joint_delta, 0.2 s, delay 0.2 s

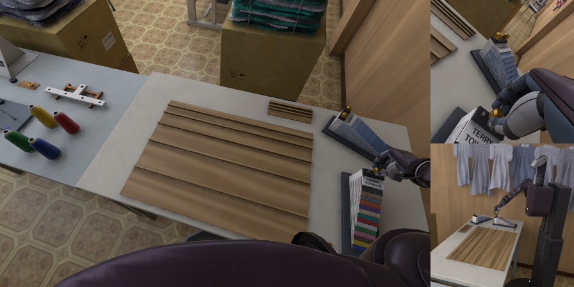R joints 67 106 -108 112 33 -23 68, 306 -486 900, 1 1 -100, 94 -35 1, 9, tips 13 27 104, 19 49 105, 5 48 105, -8 36 47, -18 35 43. Torso joints 723. Base. Head -3 60. Camera 116 -7 1427, 50 -2 -87, -5 -100 0

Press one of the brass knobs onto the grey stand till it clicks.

R539494456504447506553491t499511497i499495498m500494497r500500500l500500500 B500500500
